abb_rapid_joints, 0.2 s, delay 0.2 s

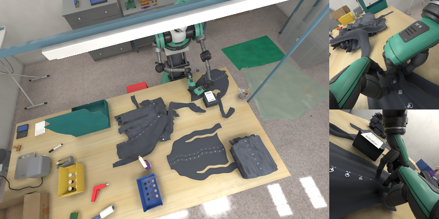R joints 43 10 -52 98 -11 -76 54, 576 30 22, 29 1 -96, 96 3 29, 0, tips 14 38 123, 16 57 125, 7 44 67, -10 42 59, -22 41 53. L joints 74 4 -34 35 72 -86 -61, 621 38 26, -23 -7 -97, -18 98 -3, 14, tips 15 -26 125, 15 -68 126, 7 -43 74, -10 -40 66, -22 -39 59. Torso joints 179. Base. Camera 1425 -381 1450, -44 3 -90, 24 97 -8
T_ROB_R: MoveAbsJ [42.6,10.1,-52.3,98.5,-11.5,-75.6,53.7], vmax, fine, tool0;
T_ROB_R: g_MoveTo 0.0;
T_ROB_R: Set_thumb [14.4,37.8,122.9];
T_ROB_R: Set_index [16.1,56.5,124.6];
T_ROB_R: Set_middle [6.7,44.2,66.9];
T_ROB_R: Set_ring [-9.6,41.8,59.2];
T_ROB_R: Set_little [-21.7,40.9,52.6];
T_ROB_L: MoveAbsJ [74.2,4.3,-34.2,34.6,72.1,-85.6,-61.4], vmax, fine, tool0;
T_ROB_L: g_MoveTo 14.4;
T_ROB_L: Set_thumb [14.8,-26.1,124.8];
T_ROB_L: Set_index [14.9,-67.6,125.6];
T_ROB_L: Set_middle [6.6,-43.4,73.9];
T_ROB_L: Set_ring [-9.6,-40.1,66.4];
T_ROB_L: Set_little [-21.6,-38.5,59.4];
Set_torso [179.4];
Set_base [0.0,0.0,0.0];

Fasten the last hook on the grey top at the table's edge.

T_ROB_R: MoveAbsJ [42.7,10.1,-52.2,98.4,-11.5,-75.5,53.6], vmax, fine, tool0;
T_ROB_R: g_MoveTo 15.4;
T_ROB_R: Set_thumb [15.4,24.9,124.5];
T_ROB_R: Set_index [15.4,65.4,125.4];
T_ROB_R: Set_middle [6.1,43.7,71.9];
T_ROB_R: Set_ring [-9.6,40.7,64.3];
T_ROB_R: Set_little [-21.1,39.4,59.6];
T_ROB_L: MoveAbsJ [74.3,4.2,-34.2,34.5,72.1,-85.6,-61.5], vmax, fine, tool0;
T_ROB_L: g_MoveTo 14.3;
T_ROB_L: Set_thumb [15.0,-25.9,124.8];
T_ROB_L: Set_index [14.5,-68.0,125.6];
T_ROB_L: Set_middle [6.5,-43.4,73.8];
T_ROB_L: Set_ring [-9.6,-40.1,66.5];
T_ROB_L: Set_little [-21.4,-39.0,59.2];
